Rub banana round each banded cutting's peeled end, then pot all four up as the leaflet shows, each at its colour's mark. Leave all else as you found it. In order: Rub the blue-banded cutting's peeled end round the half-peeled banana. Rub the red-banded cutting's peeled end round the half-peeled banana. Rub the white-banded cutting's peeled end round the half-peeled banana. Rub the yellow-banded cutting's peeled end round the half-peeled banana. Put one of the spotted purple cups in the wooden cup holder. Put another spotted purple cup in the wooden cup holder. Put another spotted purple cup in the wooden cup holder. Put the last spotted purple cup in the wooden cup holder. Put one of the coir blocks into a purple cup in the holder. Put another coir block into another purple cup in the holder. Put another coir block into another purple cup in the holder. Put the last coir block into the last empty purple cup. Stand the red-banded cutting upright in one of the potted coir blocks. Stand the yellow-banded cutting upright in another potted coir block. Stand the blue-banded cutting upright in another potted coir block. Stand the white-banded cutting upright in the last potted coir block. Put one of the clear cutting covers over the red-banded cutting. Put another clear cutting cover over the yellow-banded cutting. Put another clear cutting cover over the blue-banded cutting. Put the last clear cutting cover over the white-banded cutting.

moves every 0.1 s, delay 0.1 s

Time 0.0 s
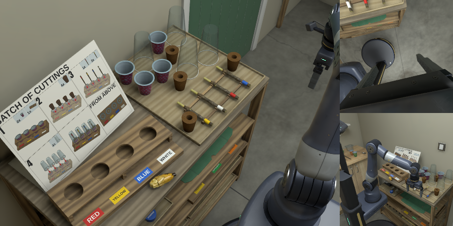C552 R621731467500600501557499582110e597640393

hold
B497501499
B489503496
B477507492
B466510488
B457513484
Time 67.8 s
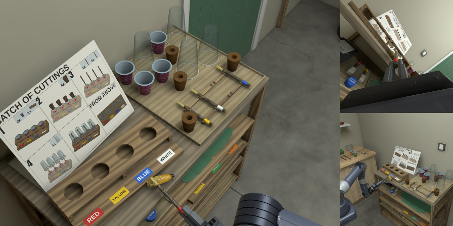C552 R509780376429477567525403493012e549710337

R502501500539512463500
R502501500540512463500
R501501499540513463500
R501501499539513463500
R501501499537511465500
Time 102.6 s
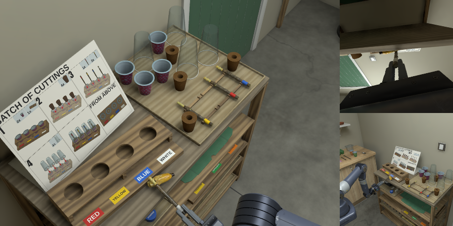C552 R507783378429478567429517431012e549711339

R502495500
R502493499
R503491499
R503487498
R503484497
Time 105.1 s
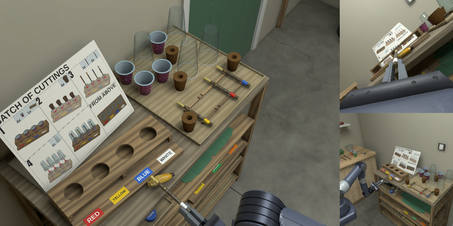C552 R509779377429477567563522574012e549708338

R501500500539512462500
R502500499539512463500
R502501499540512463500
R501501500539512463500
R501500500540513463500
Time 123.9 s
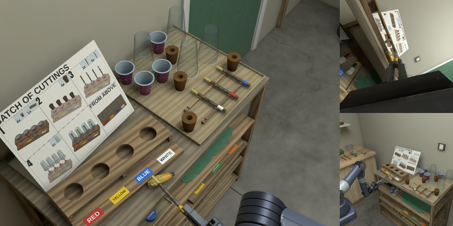C552 R510779376429477567521403490012e549709338

hold
hold
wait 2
R502499501
hold
R501499501
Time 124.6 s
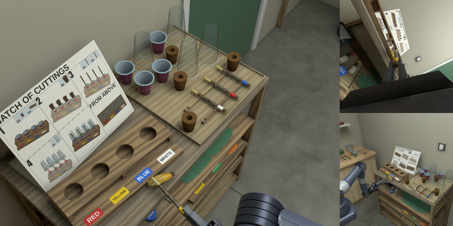C552 R510780376429477567521403490012e549708338

hold
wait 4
R501500500514504487500
R501501500527508474500
R501502500533510469500
R501502500533510470500
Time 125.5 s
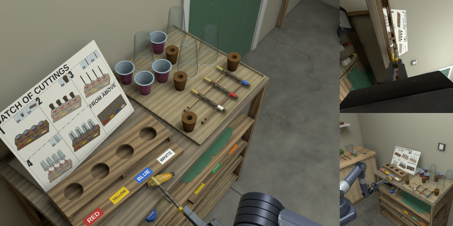C552 R510780376429478567495407464012e549709338

R500502500533510470500
R501502500533511469500
R501502500533511469500
R501502500530509471500
R501501500519505482500
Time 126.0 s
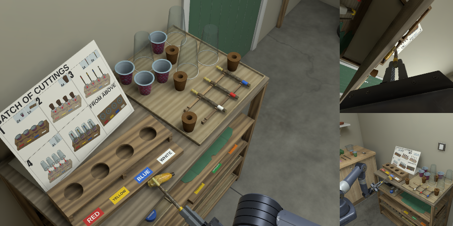C552 R509782376429477567443463427012e549711338

R501499500507502494500
hold
hold
hold
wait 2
R501502501
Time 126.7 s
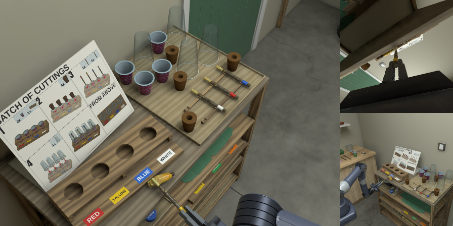C552 R509782376429477567437477426012e549711338

R500504501
R500504501
hold
hold
R501500500
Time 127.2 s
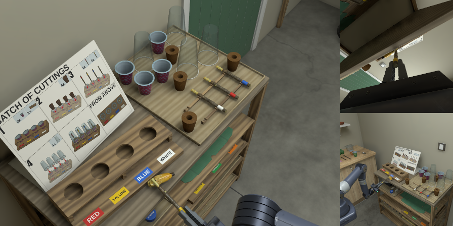C552 R509783377429477567437477426012e548713338

hold
hold
R501499500484495514500
R501499501469491529500
R501499501464489534500
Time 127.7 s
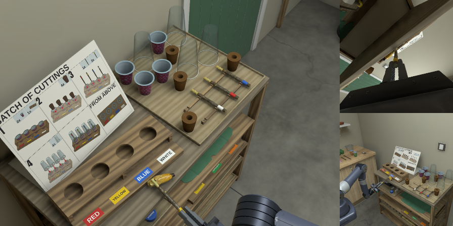C552 R509783377429477567450449430012e548713338

R501499500463489534500
R502499500462488534500
R502499500463489535500
R501500501463489535500
R501500501466489532500
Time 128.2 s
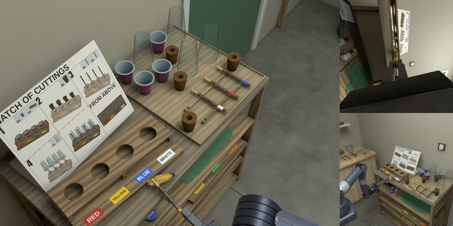C552 R509783377429477567513403481012e548712338

R501499501478493520500
R501499500492498507500
hold
hold
R501500501485495514500
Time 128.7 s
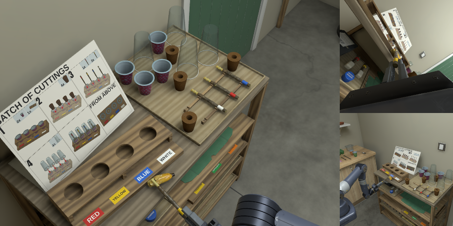C552 R509783377429477567532405501012e549712339

R501500501469491529500
R501500500463489534500
R501500500463489534500
R501500501463489535500
R501500501463488535500
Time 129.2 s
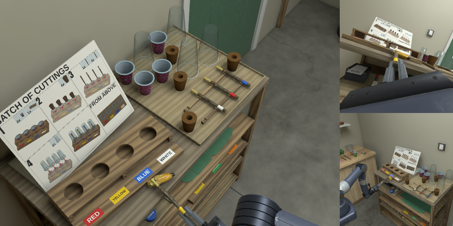C552 R509784377429477567569458558012e548713339

R501499500462488535500
R501499500462488535500
R501500500463489534500
R501500500466490532500
R501499500479493520500
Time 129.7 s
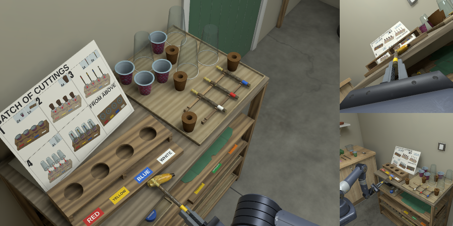C552 R509784377429478567552548571012e548713339

R501499500492497507500
hold
hold
hold
hold
R500500500484496515500
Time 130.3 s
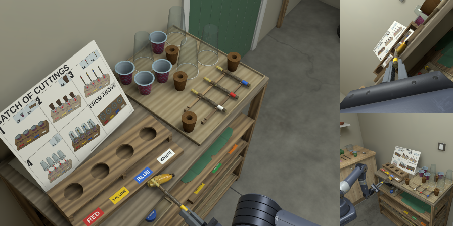C552 R509784377429478567547555569012e549712339

R500500500469491530500
R501500500464489534500
R501499500463488535500
R501499500463489535500
R501499500463489535500
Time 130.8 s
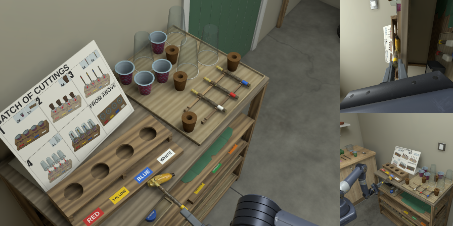C552 R509784377429477567487597519012e548713338

R501499500463489534500
R501499500463489534500
R501499500463489535500
R501499500464489535500
R501499501463489535500
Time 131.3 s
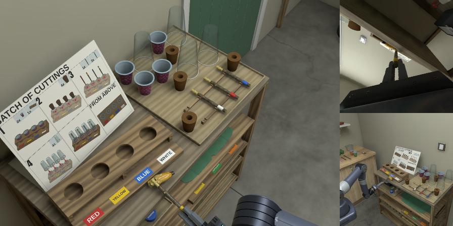C552 R509784377429477567436560452012e548713338

R501499501465489533500
R501499500479494520500
hold
hold
R501500500499500500500
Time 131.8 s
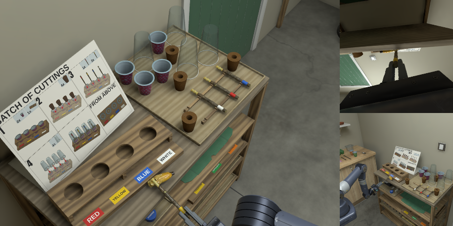C552 R509783377430477567429518432012e548713338

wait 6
R501500501
hold
hold
hold
R502499500
R502498500503501497500
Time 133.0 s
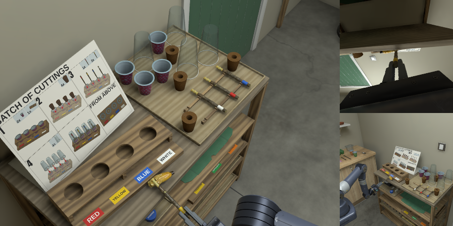C552 R509784377429477567429518432012e548713338

R501497500516505484500
R501496500530510470500
R501495500538512464500
R501495501540511463500
R500497501540511463500
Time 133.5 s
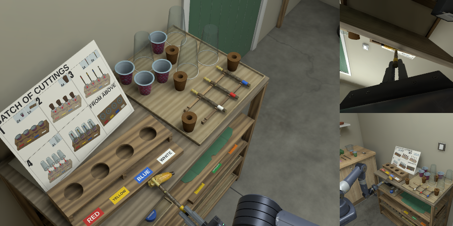C552 R509782377429478567442572463012e549711338

R500498501539512463500
R501499501540513463500
R501499501539512464500
R501500501540512462500
R501499501540512462500
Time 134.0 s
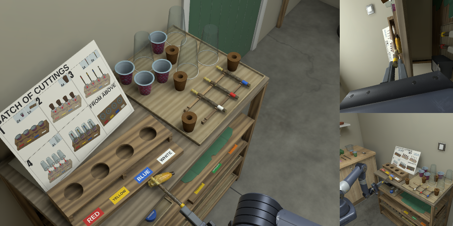C552 R509782377429477567505593537012e549711339

R501498501539512463500
R500498501539512464500
R500499501539512463500
R501499501539513463500
R501499501540513463500
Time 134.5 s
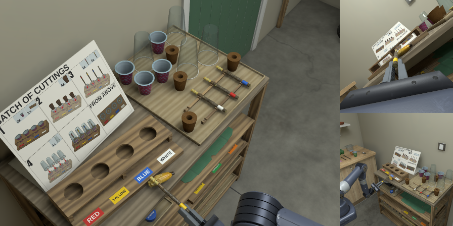C552 R509782378429478567563520574012e549710339

R500499500539512463500
R501499501539512462500
R501498501540512462500
R501498501540513463500
R500498500540513464500
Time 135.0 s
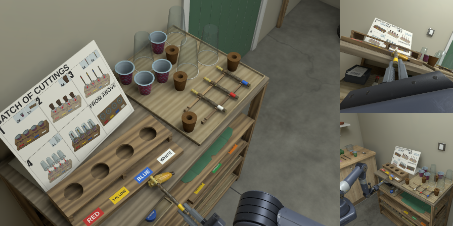C552 R509781378429478567558428538012e549710340

R500499500540512463500
R500499500539512463500
R501499500539512463500
R501499500539512463500
R501499500540513462500
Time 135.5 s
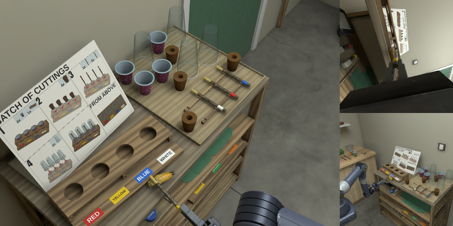C552 R508781378429477567495407463012e549710340

R501500500540513463500
R500501500539512464500
R500503500537511465500
R500504500523507479500
R501503501
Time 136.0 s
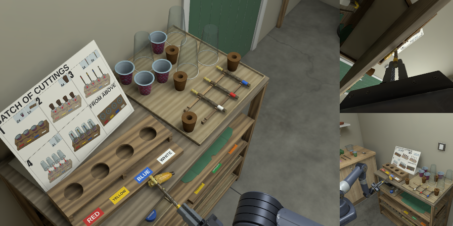C552 R508782378429478567439473426012e549712339

R501501501501500499500
hold
R501500500
hold
R501500500498500501500
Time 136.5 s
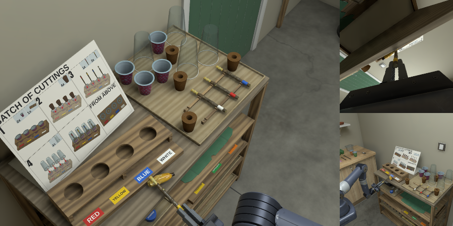C552 R508783378429477566438477425012e549712340

R501499501486496513500
R501499501471491526500
R501499501464489533500
R501499500463489534500
R500499500462489535500
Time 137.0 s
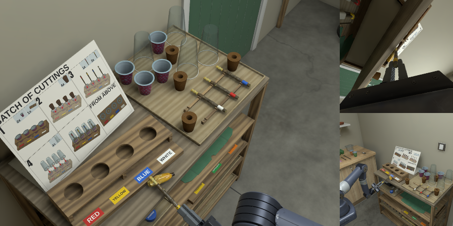C552 R508783378429477567466428439012e549712340

R501499501463489534500
R501499501463488535500
R501500501464489534500
R501500500477493522500
hold
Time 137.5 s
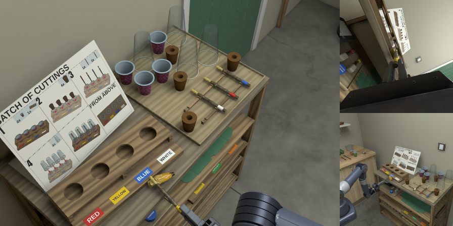C552 R508783379429477567529404498012e549712340

R501499500498500500500
hold
R501499500500500500500
hold
R501500501
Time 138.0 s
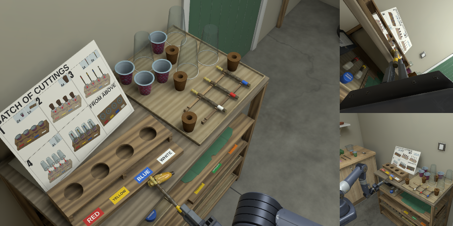C552 R508783378429477567532405501012e549712340

hold
R501499500491497508500
R501499500476493522500
R501499501467490531500
R501500501464489534500
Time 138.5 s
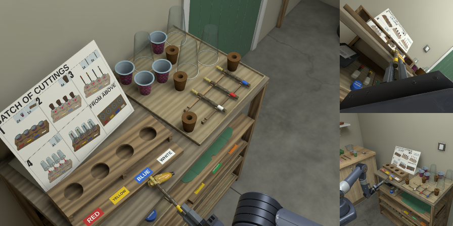C552 R508783379429477567555422531012e549712340

R501500500463489534500
R501500500463488534500
R501500500463489534500
R501500501462489535500
R501500500463489535500
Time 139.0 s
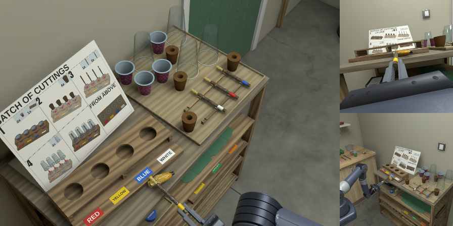C552 R508783379429478567568505573012e549712340

R501500500463489535500
R501500500472491526500
R501499500486495512500
R501499501496499503500
hold
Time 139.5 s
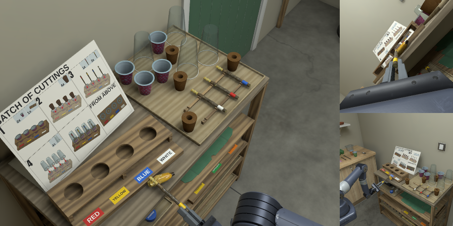C552 R508783379429478567547556568012e549712340

hold
R500500500
hold
hold
R501499500484495514500
R501499500469490529500
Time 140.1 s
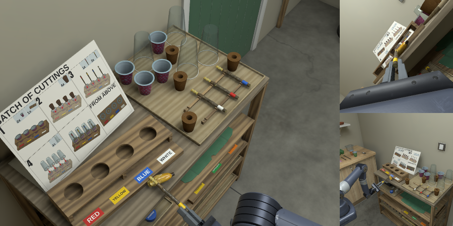C552 R508783379429477567544559567012e549712340

R500499501464489534500
R500500501463489535500
R501500500463489535500
R501500500462488535500
R501499500462488535500
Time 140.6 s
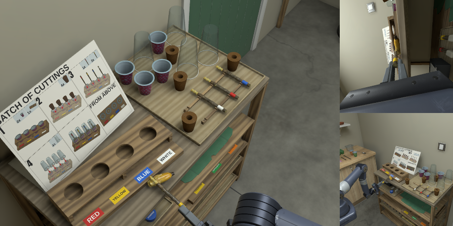C552 R508783378429477567480597512012e549712340

R501499500463489534500
R501499500463489534500
R501499501463489535500
R501499501462489535500
R501499501465490532500
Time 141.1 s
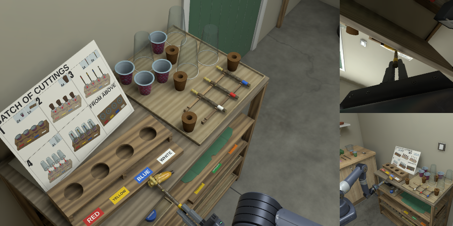C552 R508783378429477566433551446012e549712340

R500499500478494520500
R500500500492498507500
hold
hold
hold
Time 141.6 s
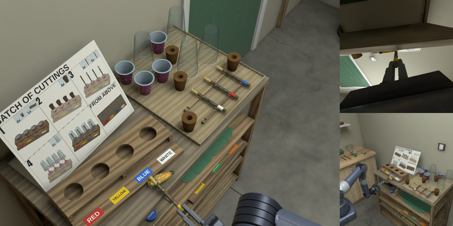C552 R508783378429477567430517431012e549712339

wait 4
R501499500
R501498500
R502497500
R502496500
R502493500
R502490499
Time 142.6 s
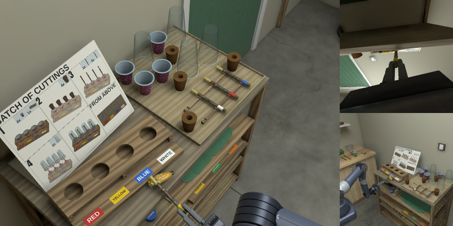C552 R508782378429478567430517431012e549710339

R503487498
R503484497
R503488498
hold
R501499500500500501500
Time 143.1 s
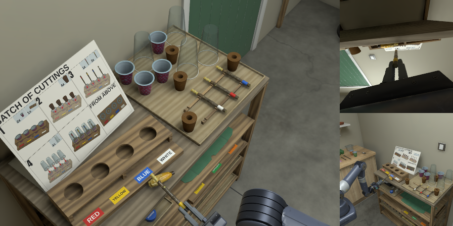C552 R509776377429478567430517431012e550705338

hold
R501498500500500500500
R500489499500503496500
R499479498502507491500
R500474500514509480500
